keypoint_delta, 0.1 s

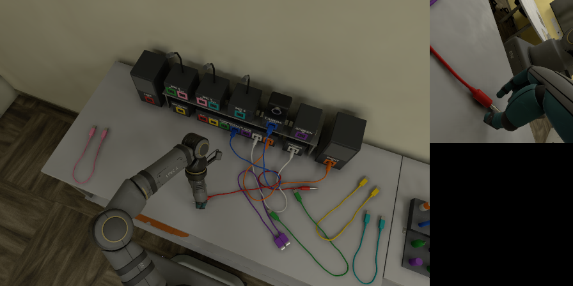R -63 980 255, -15 99 -3, 17 0 -99, 18, tips 13 18 104, 13 61 106, 6 37 62. Base. Camera 1000, -1 91 42, 100 1 0

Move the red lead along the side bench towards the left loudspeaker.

R500477500499501504500501495t500499500i500501500m500500499
